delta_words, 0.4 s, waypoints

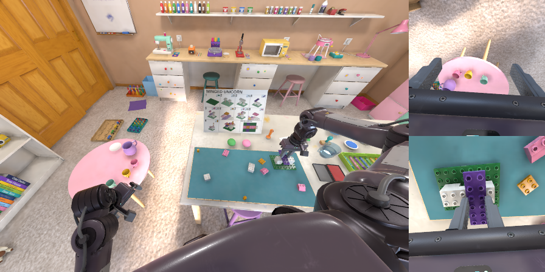R 454 647 430, 0 100 0, -100 0 4, 25. L -303 574 166, -7 96 26, -54 18 -82, 110. Base. Head -22 48. Camera 732, 0 75 67, 100 0 0

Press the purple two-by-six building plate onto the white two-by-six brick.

R down 5 tipaway 0 close 24 L right 0 tipaway 0 B500500500 E500500
